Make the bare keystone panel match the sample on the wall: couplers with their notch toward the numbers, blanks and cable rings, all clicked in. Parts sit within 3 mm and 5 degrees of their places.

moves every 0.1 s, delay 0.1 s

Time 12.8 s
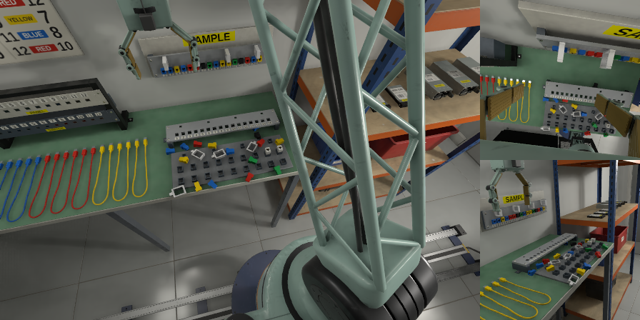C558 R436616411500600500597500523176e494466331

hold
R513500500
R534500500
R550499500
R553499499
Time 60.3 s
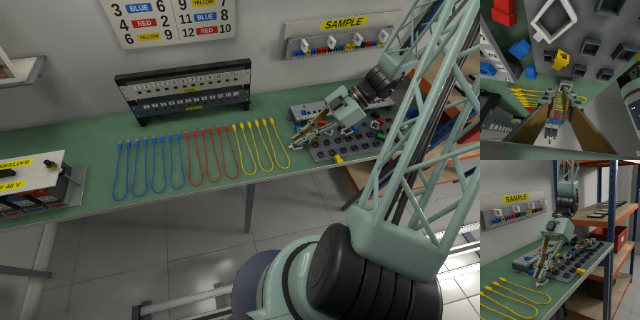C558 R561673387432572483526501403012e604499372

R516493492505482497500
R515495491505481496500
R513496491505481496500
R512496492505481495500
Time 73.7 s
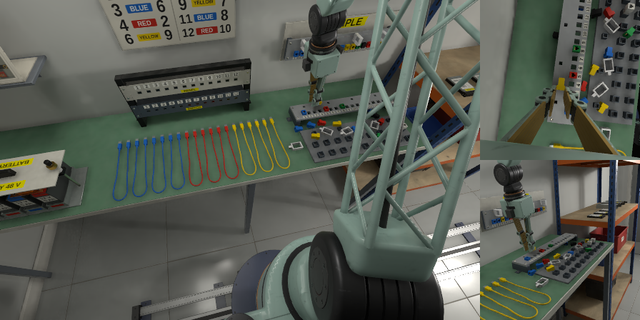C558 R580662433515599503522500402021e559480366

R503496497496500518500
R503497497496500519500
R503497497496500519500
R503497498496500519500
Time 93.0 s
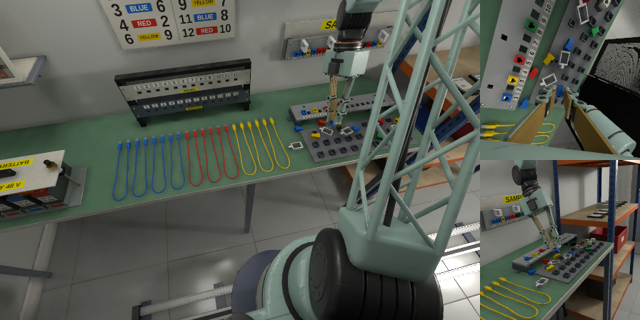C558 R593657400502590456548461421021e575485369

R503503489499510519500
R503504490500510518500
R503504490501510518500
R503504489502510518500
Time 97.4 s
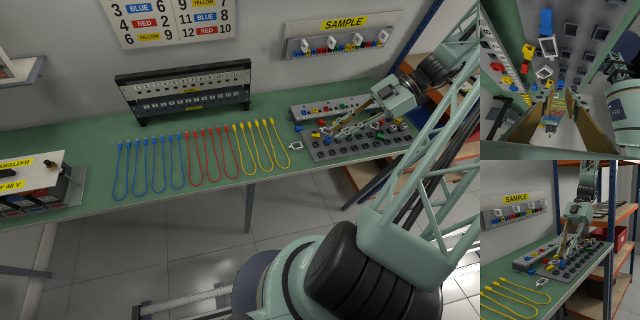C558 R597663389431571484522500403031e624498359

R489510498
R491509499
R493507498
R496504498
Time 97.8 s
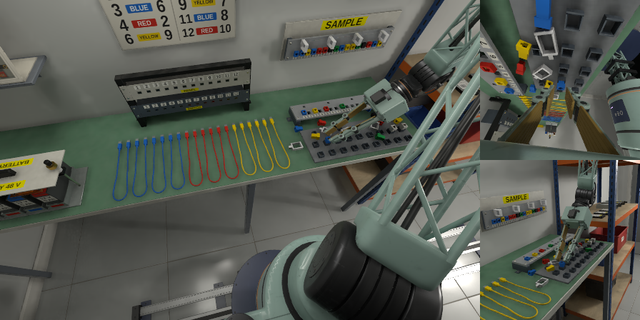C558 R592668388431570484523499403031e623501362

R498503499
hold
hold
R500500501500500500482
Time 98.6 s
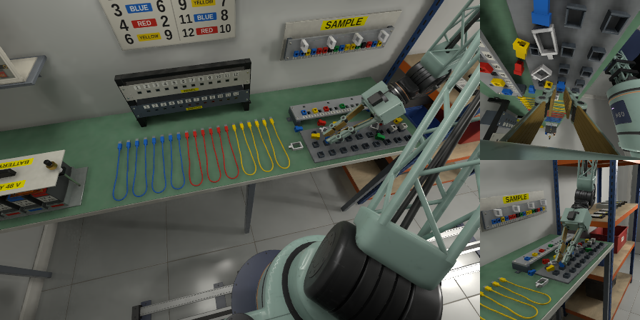C558 R591669388431570484523500403021e623501362

hold
R500498500
R500490500
R499482503
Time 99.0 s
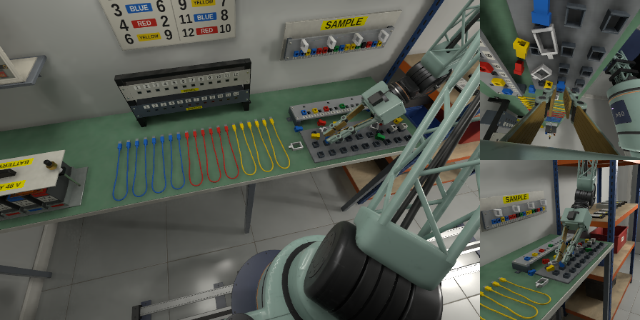C558 R591668387431570484522499403021e623501362

R495479515
R490481528
R485486538
R483490544
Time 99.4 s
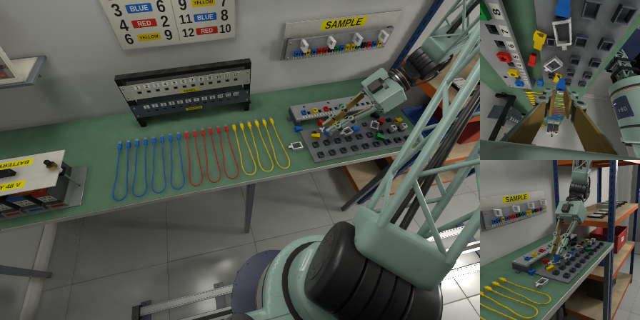C558 R588660396432571483523499403021e617496361

R482492547
R482493545
R484495541
R487499535
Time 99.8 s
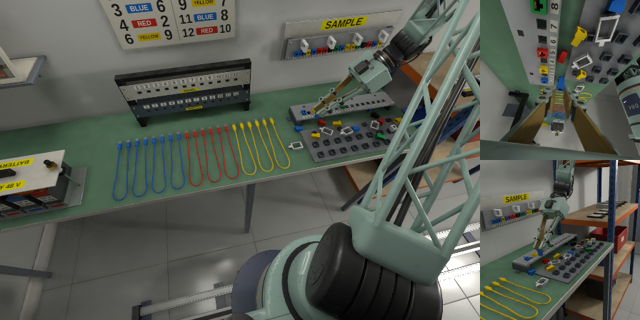C558 R581656415432571482524498403021e609499369

R490505526
R494510516
R497508507
R499503502
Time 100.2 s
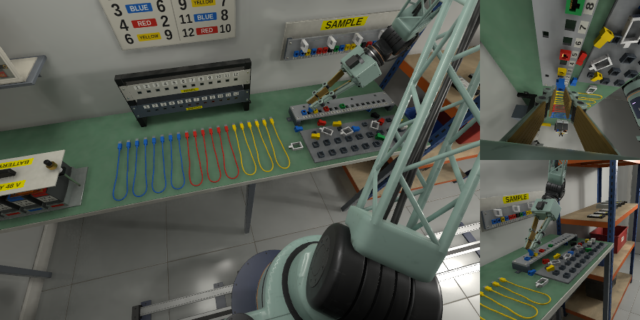C558 R577658424431570482523499403021e605504375

hold
hold
R501503501
R501506501501499499500
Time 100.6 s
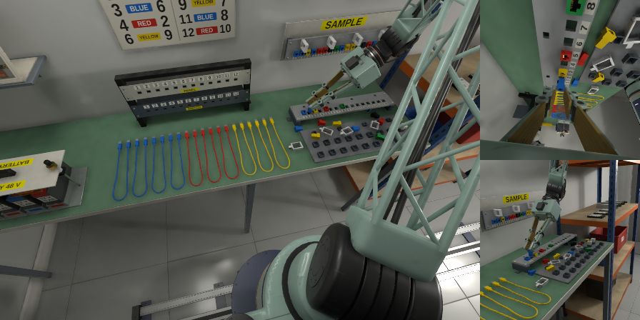C558 R577659424431570484522500403021e606504375

R500507500
R500506499
R500508500
R500510500
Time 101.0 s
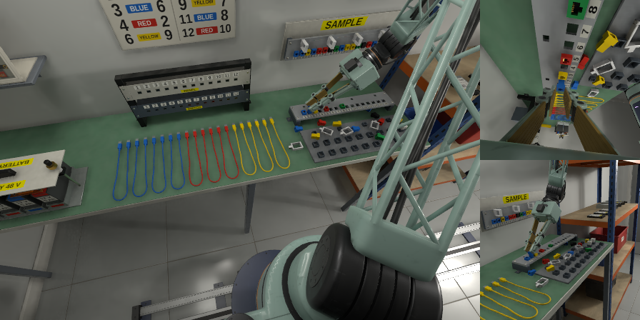C558 R577661424431571484523500403021e606505376

R500512500
R500511500
R500506500
hold
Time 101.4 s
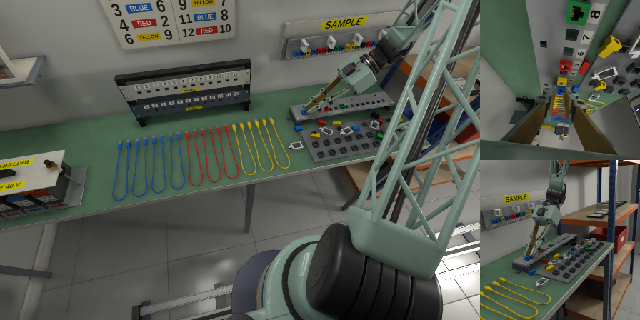C558 R577666424431571484523500403021e607509378

hold
R500500500500501500510
hold
hold
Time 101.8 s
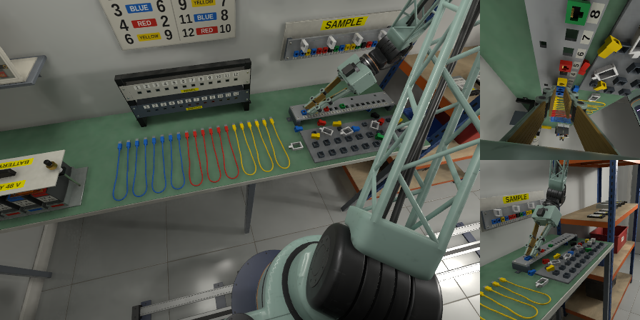C558 R577666424431571484522500403025e607509378

hold
R501499500500499500500
R506493501501498500500
R511487502502496499507
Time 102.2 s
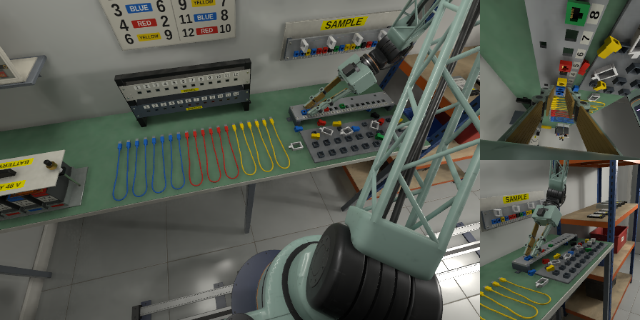C558 R577666424431571484523500403031e607509377

R512487500504491497500
R510492498507487496500
R508496496508484495500
R508498494508483495500
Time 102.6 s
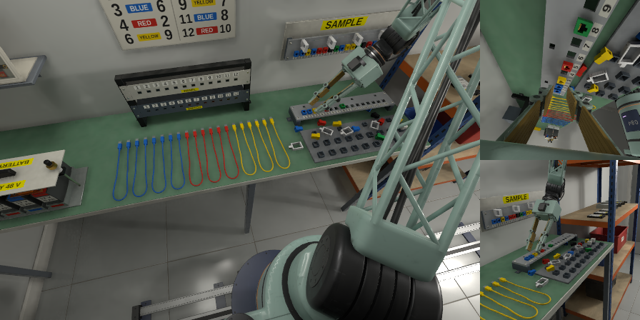C558 R582661424437575481537507407038e606505375

R507499495508483495500
R507499495508484495500
R507499495508484494500
R506500495508483494500
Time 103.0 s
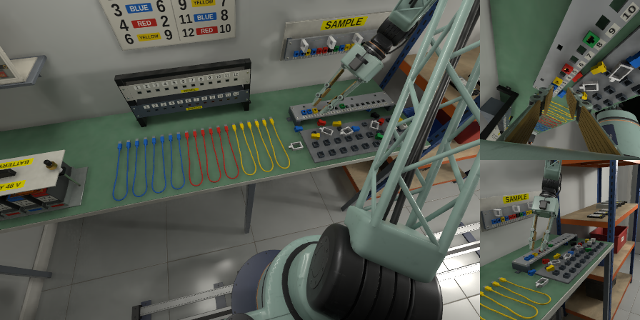C558 R585661422447582477559515421038e601501374

R505499495508483494500
R506499495508484495500
R506500494508484495500
R506500495509484494500
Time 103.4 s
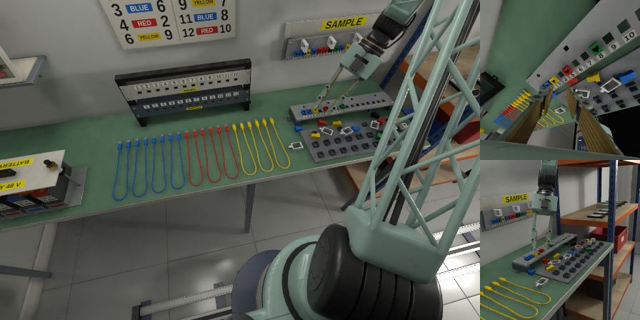C558 R588661420459588476577519440038e596495372

R505500495509484494500
R506500494508484494500
R507501495508484494500
R506502494508484494500
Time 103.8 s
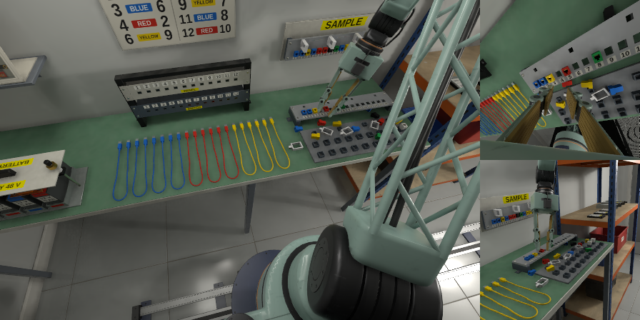C558 R591661418471594480591520463038e591489367

R506503494508484495500
R505505494508484495500
R503510495507487495500
R501512496505491496500
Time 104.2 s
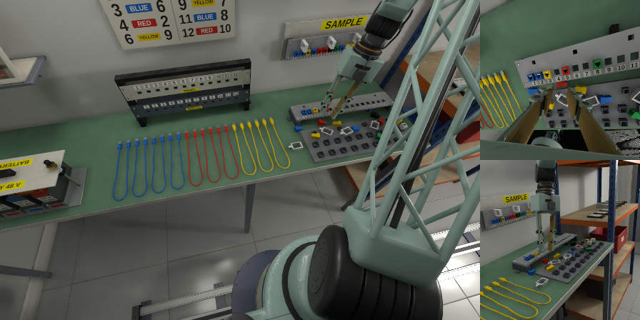C558 R593663415482597486598517488038e587484364

R500509498502495498500
R500503499
hold
hold
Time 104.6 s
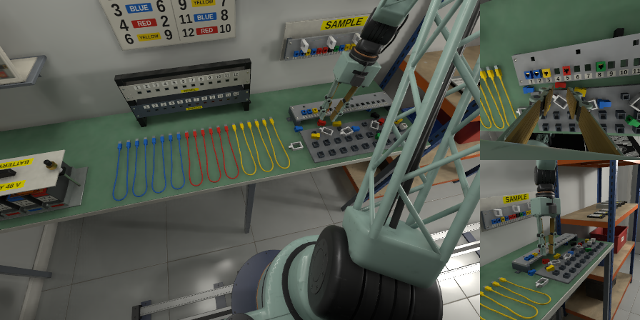C558 R593666414485598488599515495038e586484364

R499504499
R498509499
R498514499
R498515498
R498513498
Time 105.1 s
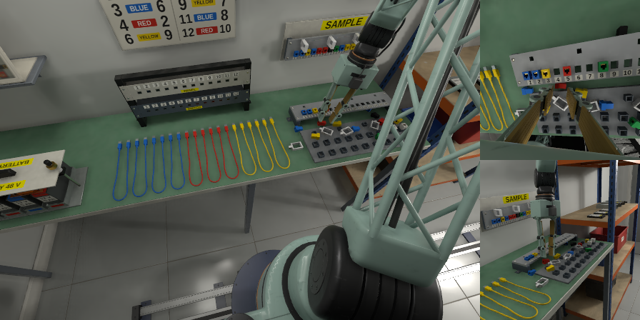C558 R593669414485598488599515494038e586485366

R499510499
R499505499
R499503499
hold
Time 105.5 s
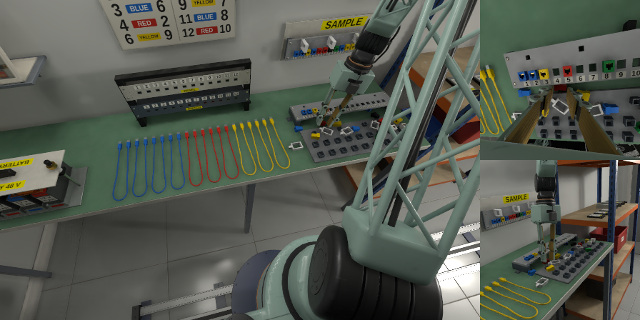C558 R592674413485598488599515494038e587488368

hold
hold
R500500500500500499490
hold
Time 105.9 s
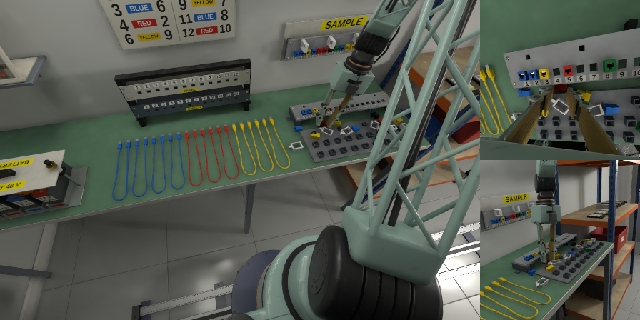C558 R592674413485598488599514494038e587488368

hold
hold
hold
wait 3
R500488500
